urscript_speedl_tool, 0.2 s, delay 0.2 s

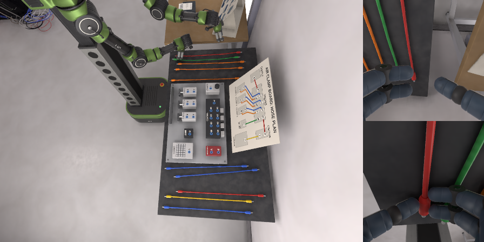R -159 1190 974, -34 94 -7, 8 -5 -100, 9, tips 0 -13 129, 12 14 130, -12 13 131. L 171 1072 1009, 33 94 -9, 12 6 99, 24, tips 0 21 130, 12 -20 131, -12 -20 131. Base. Camera 2014, -11 94 33, 99 11 0

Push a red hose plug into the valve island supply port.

speedl(in_tool([0.000, 0.000, 0.000, 0.00, 0.00, 0.00]), a=5) # right
rq_move(247) # right
set_thumb([0.000, 0.006, -0.006]) # right
set_index([0.000, -0.007, -0.002]) # right
set_middle([0.000, -0.004, -0.002]) # right
speedl(in_tool([0.000, 0.000, 0.000, 0.00, 0.00, 0.00]), a=5) # left
rq_move(207) # left
set_thumb([0.000, 0.000, 0.000]) # left
set_index([0.000, 0.000, 0.000]) # left
set_middle([0.000, 0.000, 0.000]) # left
set_base([0.000, 0.000, 0.00])
